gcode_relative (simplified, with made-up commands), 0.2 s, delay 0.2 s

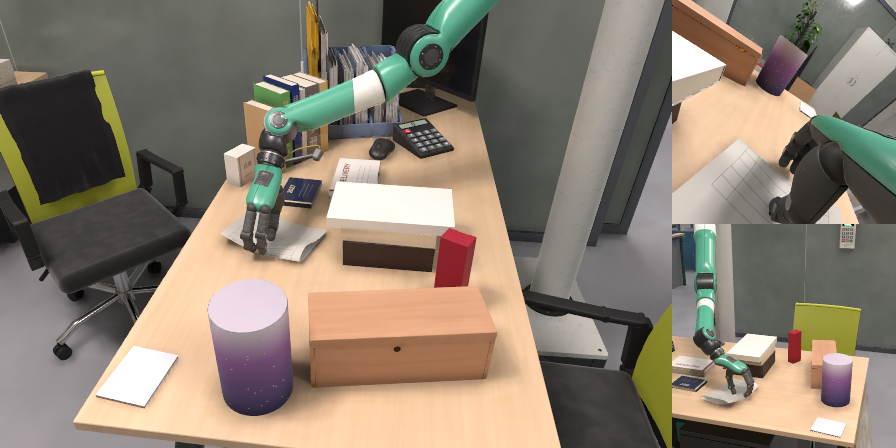R 686 388 756, 6 14 -99, 20 97 15, 47, tips 21 24 154, 30 91 155, 6 91 155. Camera 430 1356 1452, 8 -83 -55, -100 -10 0

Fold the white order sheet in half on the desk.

G91 G1 X-0.2 Y0.0 Z12.1 A0.0 B0.0 C0.0 S45.3
M100 (thumb) 0.2 -1.2 0.8
